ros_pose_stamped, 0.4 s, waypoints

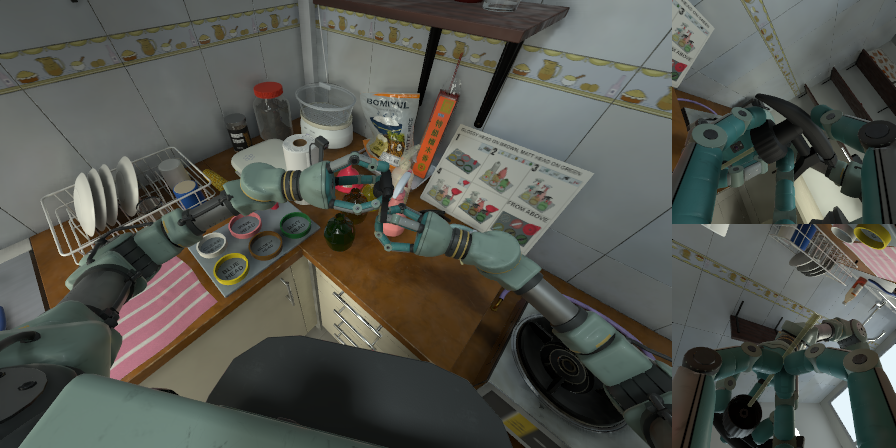R 480 1 265, 21 98 0, -98 21 -1, 2, tips 0 -10 132, 7 5 133, -7 5 133. L 482 7 362, 9 -99 12, -2 12 99, 45, tips 0 36 149, 25 -13 151, -25 -13 151. Base. Head 11 49. Camera 103 15 671, 64 13 -75, 19 -98 0
right_pose: {position: {x: 0.4798, y: 0.0010, z: 0.2652}, orientation: {x: -0.448, y: 0.548, z: 0.440, w: 0.552}}
right_gripper: {position: 0.0020}
right_thumb: {thumb_x: 0.0000, thumb_y: -0.0099, thumb_z: 0.1322}
right_index: {index_x: 0.0068, index_y: 0.0050, index_z: 0.1326}
right_middle: {middle_x: -0.0071, middle_y: 0.0049, middle_z: 0.1327}
left_pose: {position: {x: 0.4818, y: 0.0068, z: 0.3619}, orientation: {x: 0.663, y: 0.029, z: 0.037, w: 0.747}}
left_gripper: {position: 0.0454}
left_thumb: {thumb_x: 0.0000, thumb_y: 0.0357, thumb_z: 0.1489}
left_index: {index_x: 0.0246, index_y: -0.0130, index_z: 0.1512}
left_middle: {middle_x: -0.0253, middle_y: -0.0132, middle_z: 0.1513}
base: {forward: 0.0000, left: 0.0000, turn_left: 0.000}
head: {pan: 0.195, tilt: 0.850}

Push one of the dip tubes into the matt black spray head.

right_pose: {position: {x: 0.4807, y: 0.0007, z: 0.2765}, orientation: {x: -0.451, y: 0.545, z: 0.437, w: 0.556}}
right_gripper: {position: 0.0000}
right_thumb: {thumb_x: 0.0000, thumb_y: -0.0067, thumb_z: 0.1305}
right_index: {index_x: 0.0028, index_y: 0.0013, index_z: 0.1292}
right_middle: {middle_x: -0.0037, middle_y: 0.0021, middle_z: 0.1297}
left_pose: {position: {x: 0.4816, y: 0.0071, z: 0.3619}, orientation: {x: 0.663, y: 0.029, z: 0.037, w: 0.747}}
left_gripper: {position: 0.0303}
left_thumb: {thumb_x: 0.0000, thumb_y: 0.0358, thumb_z: 0.1487}
left_index: {index_x: 0.0186, index_y: -0.0110, index_z: 0.1498}
left_middle: {middle_x: -0.0187, middle_y: -0.0117, middle_z: 0.1499}
